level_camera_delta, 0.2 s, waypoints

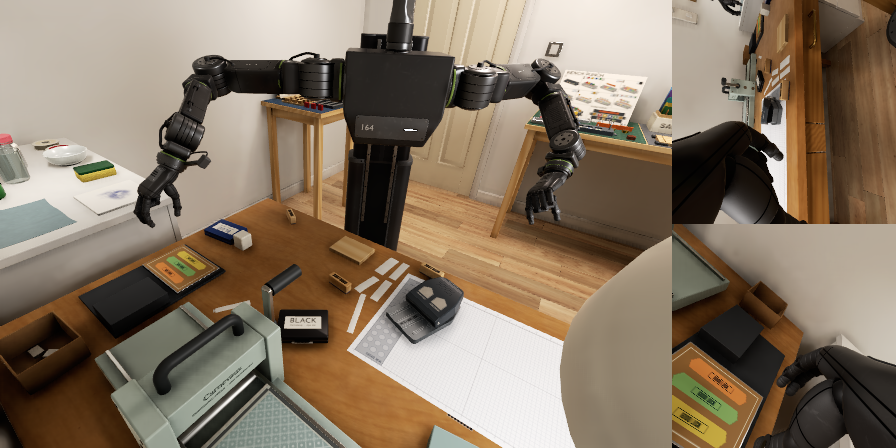R -388 397 644, 0 100 0, -64 0 -77, 49, tips 13 9 105, 20 70 105, 6 70 105, -8 34 55, -18 33 50. L 548 398 700, 16 82 -55, 96 0 28, 48, tips 13 2 105, 12 -81 105, 5 -37 63, -8 -34 55, -18 -33 50. Base. Camera 520, 2 53 85, 100 -4 0

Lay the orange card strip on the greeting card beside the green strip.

R510473525501500500501t500499500i500500500m500500500r500501499l500500500 L500500499500500499500t500500500i500501501m500500500r500500500l501500500 B500500500
